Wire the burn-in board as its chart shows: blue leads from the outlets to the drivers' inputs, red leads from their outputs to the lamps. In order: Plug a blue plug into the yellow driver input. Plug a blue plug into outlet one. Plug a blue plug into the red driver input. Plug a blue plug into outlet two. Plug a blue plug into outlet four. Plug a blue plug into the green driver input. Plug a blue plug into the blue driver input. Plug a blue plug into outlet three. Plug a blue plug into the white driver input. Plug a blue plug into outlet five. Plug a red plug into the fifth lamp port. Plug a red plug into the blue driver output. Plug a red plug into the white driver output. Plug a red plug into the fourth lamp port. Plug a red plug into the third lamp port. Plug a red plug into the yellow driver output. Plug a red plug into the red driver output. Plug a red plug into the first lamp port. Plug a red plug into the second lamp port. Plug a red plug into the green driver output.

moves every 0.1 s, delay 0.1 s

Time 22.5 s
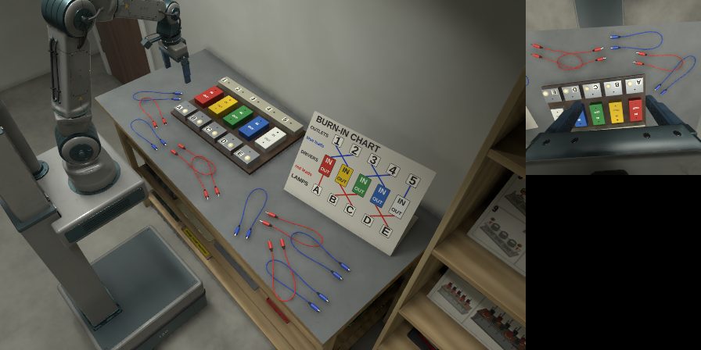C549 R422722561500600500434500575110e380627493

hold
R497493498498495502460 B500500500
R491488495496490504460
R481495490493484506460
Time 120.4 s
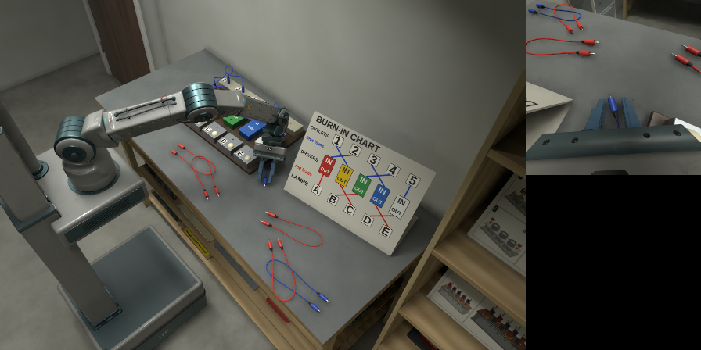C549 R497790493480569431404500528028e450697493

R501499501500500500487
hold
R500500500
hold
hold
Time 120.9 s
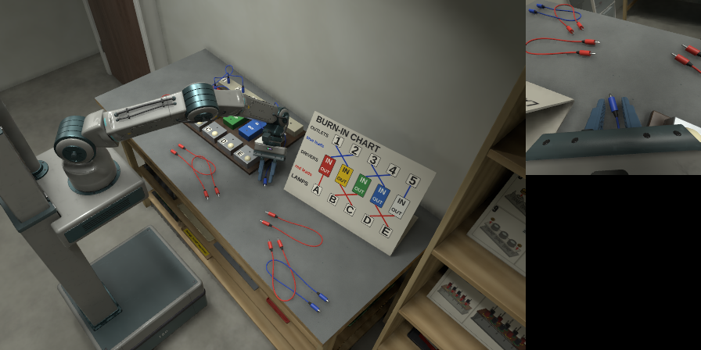C549 R497790494480569431404500528028e450697493

hold
hold
hold
R500500500500500500485
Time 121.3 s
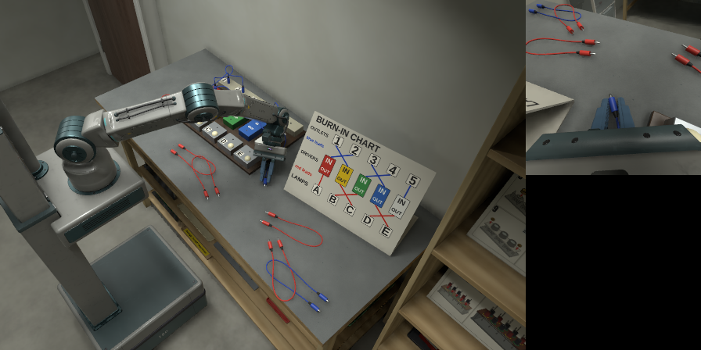C549 R497789493480569431404500528015e450697493

hold
hold
hold
R499489503502500499500
R499477508506500498500e496478491
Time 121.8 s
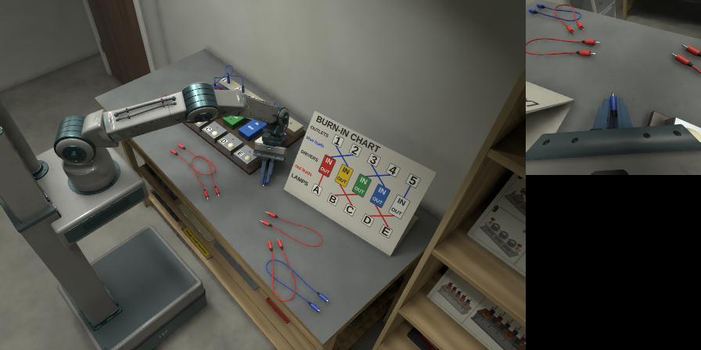C549 R497790493480569431404500528011e450697493

R499466519511500497500e492469485
R498462530516500496500e489463486
R498461539519500495500e487463487
R497463544520500494500e487467490
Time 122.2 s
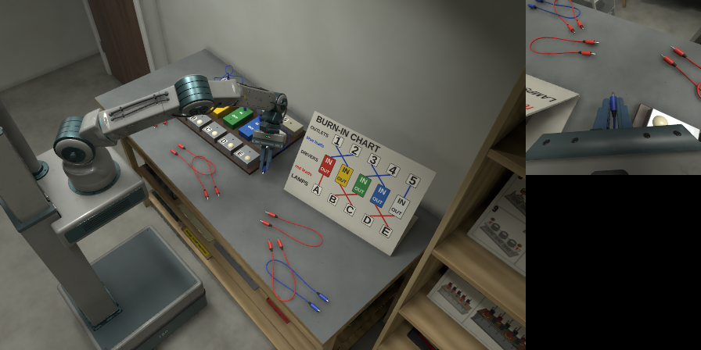C549 R496777501484580442404500527011e447685488

R498467545520500495500
R498469547519500495500
R497471548519501495500
R497472550520500495500
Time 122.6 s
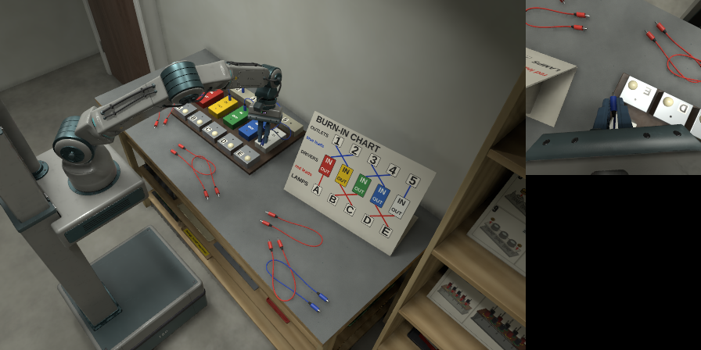C549 R495762520491594467404500527011e441673485

R497474551520500494500
R497476551520500494500e494490494
R497479552520500495500e497495495
R498482553520500495500e498497498
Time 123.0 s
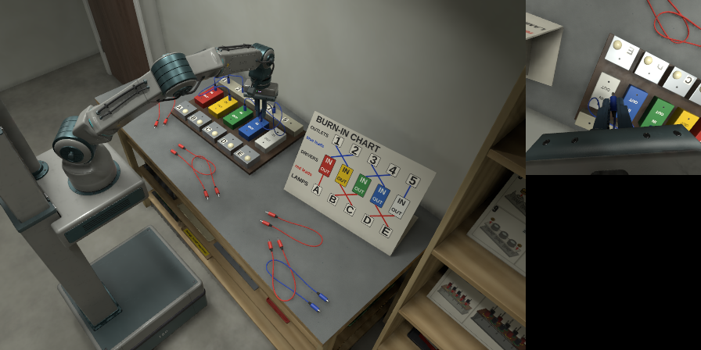C549 R494751542499600495404501528011e438666483

R498486555520500494500e500499501
R497491556520500494500e502502502
R497498556520500494500e504507504
R497507555520500494500e507512505
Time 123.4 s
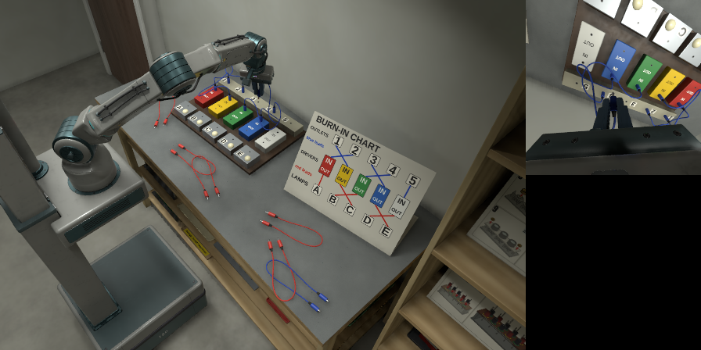C549 R493745565507597523404500528011e438666483

R497520551520500494500
R498532543520500494500
R499543531520500494500
R499548520518500495500
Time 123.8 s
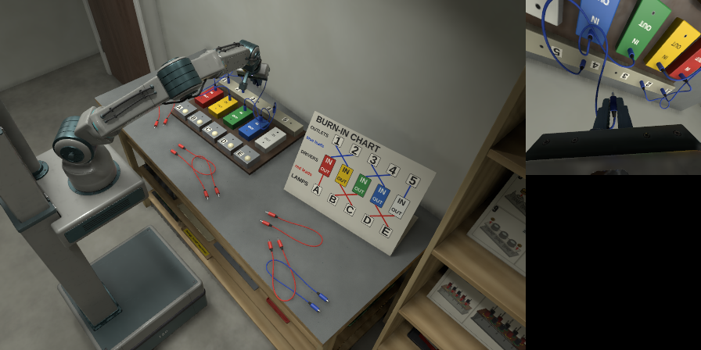C549 R491752587515585550404500528011e441673486

R499543510514500496500
R499533504508500497500
R500518501504500499500
hold
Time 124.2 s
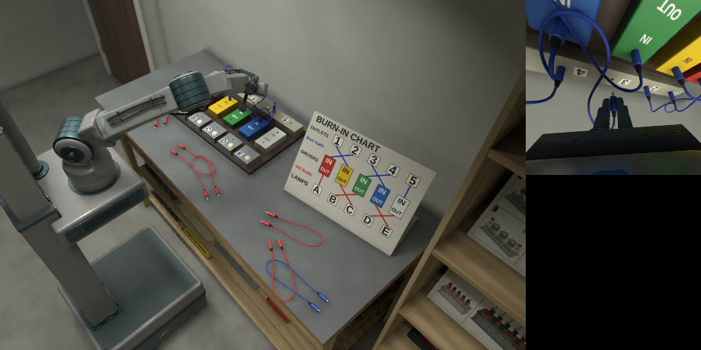C549 R491769593520573566404500528011e446683485

hold
hold
hold
R500507500499500500500
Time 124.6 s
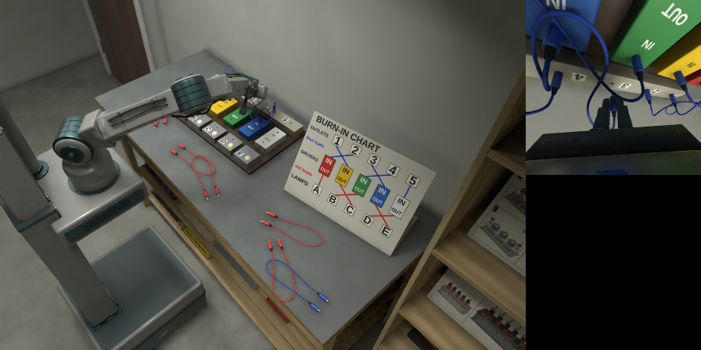C549 R491771593519572567404500528011e447684485

R500512500
R500513500
R500510500
R500508500
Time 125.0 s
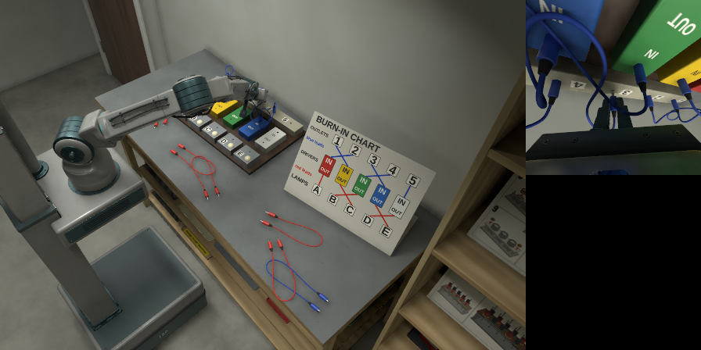C549 R491775593519572566404500528011e447686486

R500507500
R500505499499500500500
hold
hold
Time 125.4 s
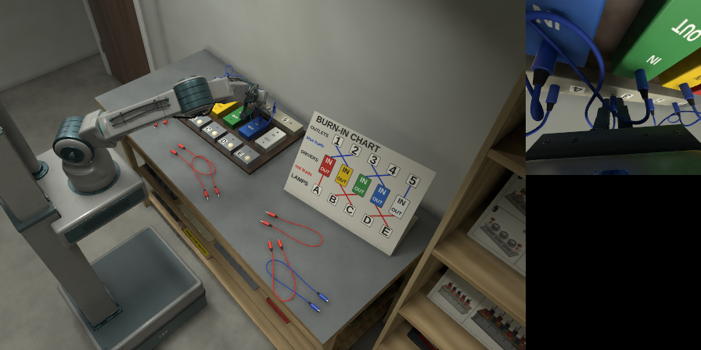C549 R491776593520572567404500528011e448687487

R500506500
R500509500
R500511500
R500512500
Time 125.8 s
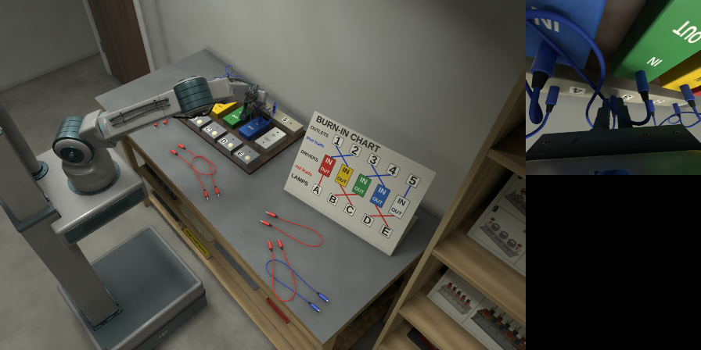C549 R491777593520572567404501528011e448687487

R500509500
R500508500
R500505500
R500501499
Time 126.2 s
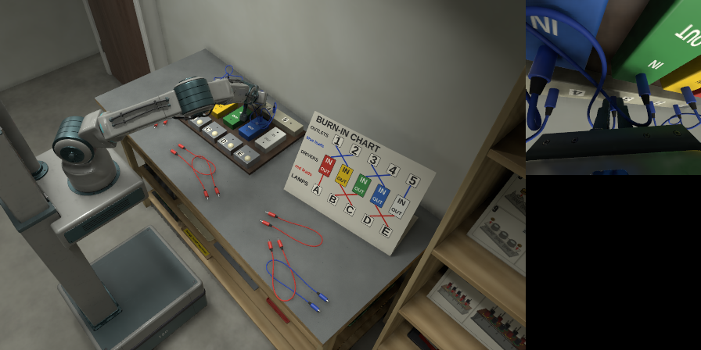C549 R491778593520572567404501528011e448688487

hold
R500500500
hold
hold
R500500500500500500517
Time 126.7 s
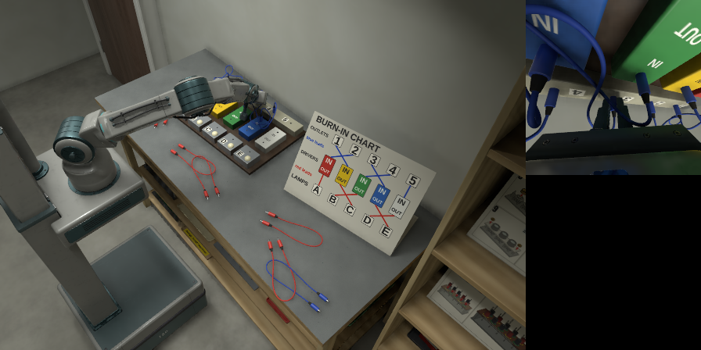C549 R491778593519572566404500528011e448688488

hold
hold
hold
R499496496
R497487488499499500500
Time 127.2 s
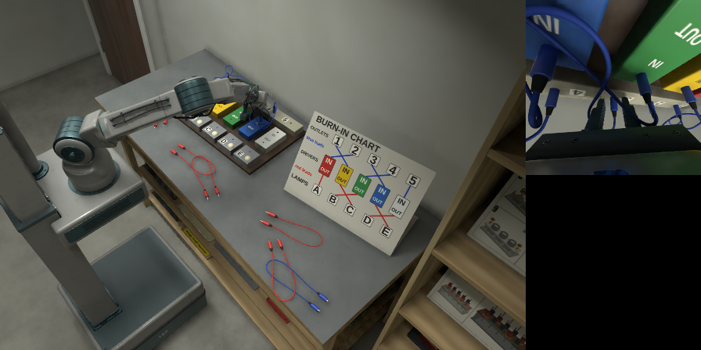C549 R491778593519572566404500528028e448688488

R496475479497498501506
R496464471495496501500
R498459465492494502500
R501459461490493502500e492485465
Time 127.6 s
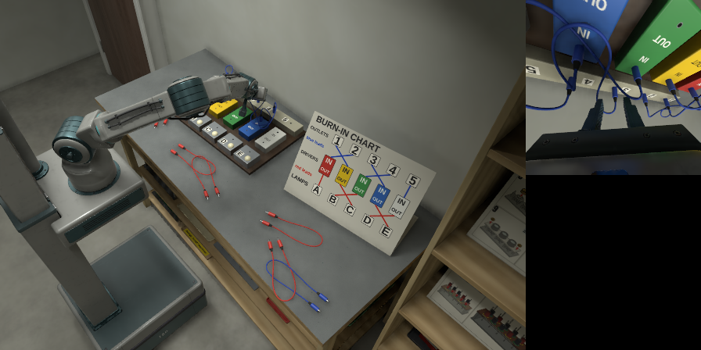C549 R490766583516576563403501524034e446681479

R503462458489493502500e492488469
R505467454488492502500
R507472451488492502500
R509475449488492502500
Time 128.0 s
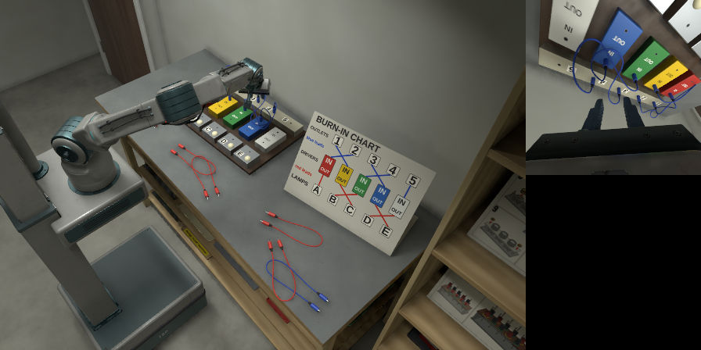C549 R491751564508586551401501513034e442675465

R510478447488493502500
R511482446488493501500
R511485446488492501500
R512486445488492501500e494497486
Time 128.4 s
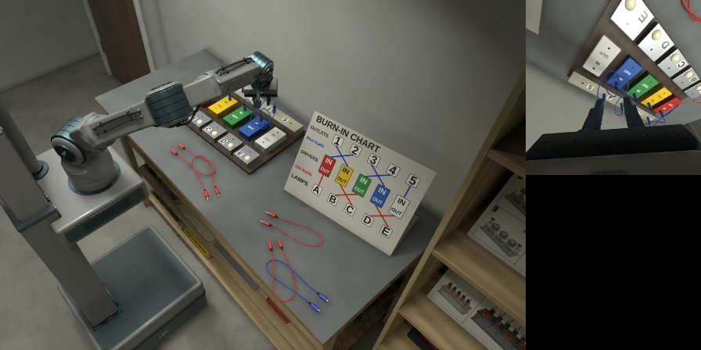C549 R496742542502593536400501502034e438670458

R513488444488493500500
R513491444488493499500
R513493445488492499500
R513494444488492499500
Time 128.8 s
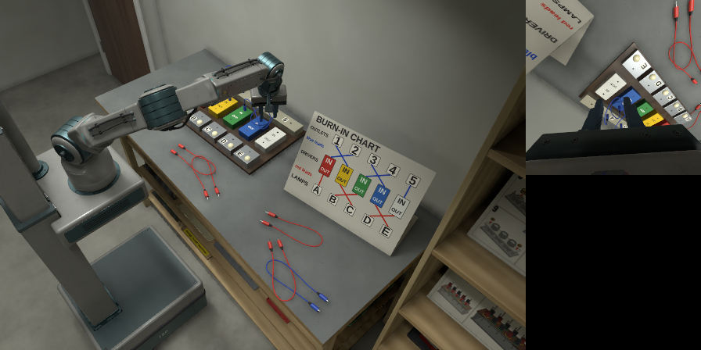C549 R501737519499598520400501491034e435668452

R514495444488493499500e496500490
R514496444488493499500
R514498445489493498500
R514499444489493497500
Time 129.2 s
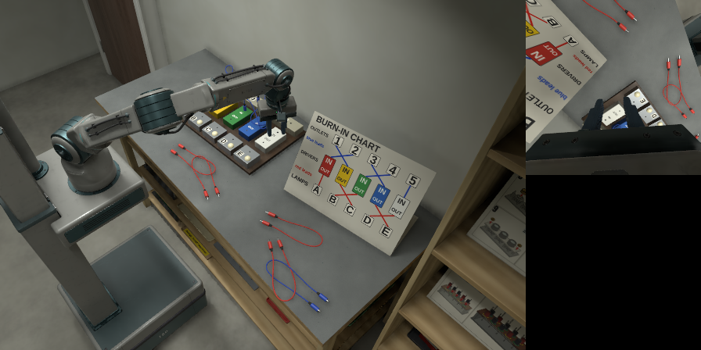C549 R507735495499600503402500480034e433667448

R513500444488492497500
R514502445488492497500e496502490
R514504445489493497500e497504488
R514505445489493496500e496503487
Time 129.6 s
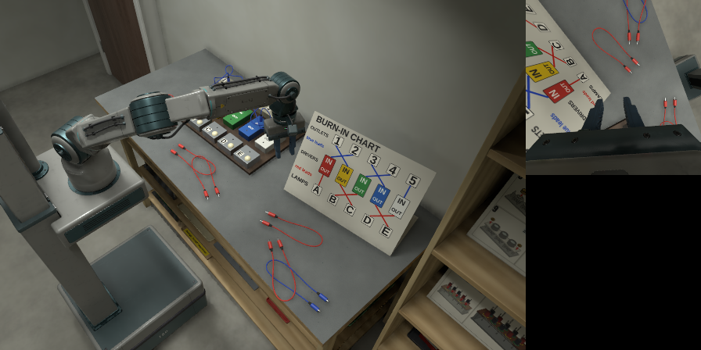C549 R513736471504599487405500469034e431667444

R514505445489493495500e495501488
R514507446489493495500e496503488
R515509446489492495500e496505487
R515511446489492495500e496506486
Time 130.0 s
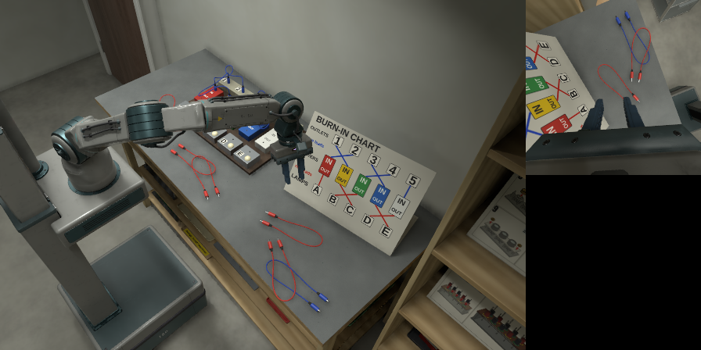C549 R519738448513595473409500459034e429668438

R514513447489493495500e496507486
R514514447490493494500e496508485
R514517448490493494500e496510484
R514520449490492494500e497512484
